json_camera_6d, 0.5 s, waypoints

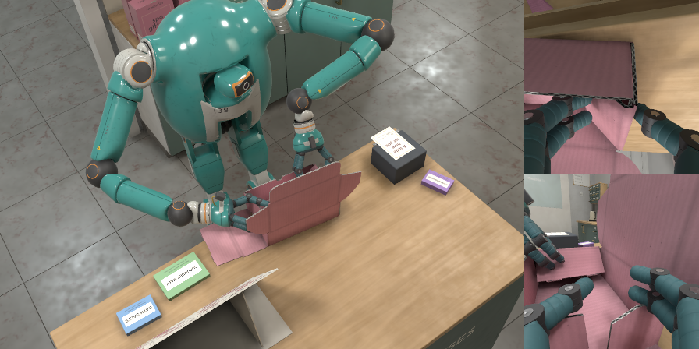R 6 103 1693, 100 -3 -4, 0 71 -71, 36, tips 0 -27 145, 12 27 146, -12 25 146. L 158 10 1781, 23 93 29, 93 -30 22, 39, tips 0 29 145, 12 -28 147, -12 -28 147. Base. Camera 1459, -8 -63 -77
{"right": {"position": [0.006, 0.103, 1.693], "rotation": [-0.047, -0.706, -0.706, -0.003, 0.707, -0.707], "gripper": 0.036, "thumb": [0.000, -0.027, 0.145], "index": [0.012, 0.027, 0.146], "middle": [-0.012, 0.025, 0.146]}, "left": {"position": [0.158, 0.010, 1.781], "rotation": [-0.288, -0.222, 0.932, 0.929, -0.299, 0.216], "gripper": 0.039, "thumb": [0.000, 0.029, 0.145], "index": [0.012, -0.028, 0.147], "middle": [-0.012, -0.028, 0.147]}, "base": [0.000, 0.000, 0.000]}

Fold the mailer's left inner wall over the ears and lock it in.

{"right": {"position": [0.006, 0.112, 1.703], "rotation": [-0.039, -0.693, -0.720, -0.001, 0.720, -0.693], "gripper": 0.039, "thumb": [0.000, -0.029, 0.145], "index": [0.012, 0.027, 0.146], "middle": [-0.012, 0.027, 0.146]}, "left": {"position": [0.168, 0.035, 1.785], "rotation": [-0.311, -0.455, 0.834, 0.875, -0.481, 0.064], "gripper": 0.038, "thumb": [0.000, 0.029, 0.145], "index": [0.012, -0.026, 0.147], "middle": [-0.012, -0.028, 0.147]}, "base": [0.000, 0.000, 0.000]}
